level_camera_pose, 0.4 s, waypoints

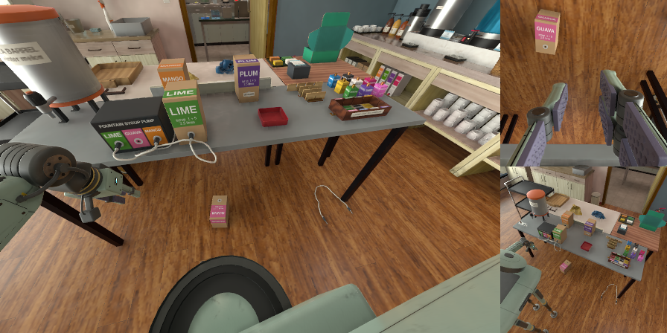R -368 426 277, -8 93 37, -98 0 -20, 31. Base. Camera 1239, 0 74 68, 100 0 0
R408607319492593537402500480031 B500500500

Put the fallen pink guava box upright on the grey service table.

R408631319
